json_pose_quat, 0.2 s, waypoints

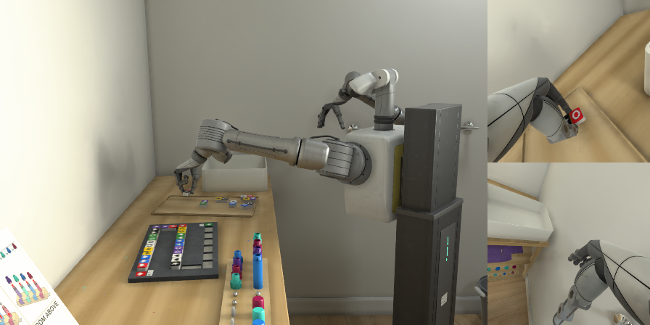R 548 -425 1060, 0 0 -100, 100 0 0, 104, tips 9 -10 133, 25 112 135, 7 113 135, -11 113 131. L 785 259 849, 0 0 -100, -87 -50 0, 10, tips 15 -31 134, 17 -67 135, 7 -47 72, -11 -44 63. Base. Camera -694 1424 1349, 69 -70 -20, -72 -70 -2
{"right": {"position": [0.548, -0.425, 1.060], "rotation": [0.002, -0.707, -0.707, 0.000], "gripper": 0.104, "thumb": [0.009, -0.010, 0.133], "index": [0.025, 0.112, 0.135], "middle": [0.007, 0.113, 0.135], "ring": [-0.011, 0.113, 0.131]}, "left": {"position": [0.785, 0.259, 0.849], "rotation": [0.000, -0.865, 0.502, 0.001], "gripper": 0.010, "thumb": [0.015, -0.031, 0.134], "index": [0.017, -0.067, 0.135], "middle": [0.007, -0.047, 0.072], "ring": [-0.011, -0.044, 0.063]}, "base": [0.000, 0.000, 0.000]}

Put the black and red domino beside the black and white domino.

{"right": {"position": [0.547, -0.424, 1.061], "rotation": [0.001, -0.707, -0.707, 0.000]}, "left": {"position": [0.749, 0.289, 0.866], "rotation": [0.001, -0.845, 0.535, 0.002], "gripper": 0.000, "thumb": [0.016, -0.046, 0.129], "index": [0.018, -0.053, 0.130], "middle": [0.007, -0.047, 0.069], "ring": [-0.011, -0.045, 0.061]}}
